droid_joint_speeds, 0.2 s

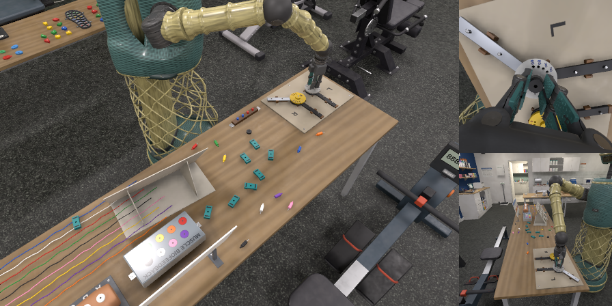R joints 110 4 36 82 -51 -46 28, 814 36 63, 0 0 -100, 40 -92 -1, 25. Torso joints 687. Base. Camera 605 -1424 1232, -11 60 -79, 98 19 0

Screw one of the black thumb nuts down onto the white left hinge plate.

[0.18, -0.28, -0.40, 0.01, 0.57, 0.25, 1.82, 0.82, 0.000, 0.000, 0.000, 0.00]
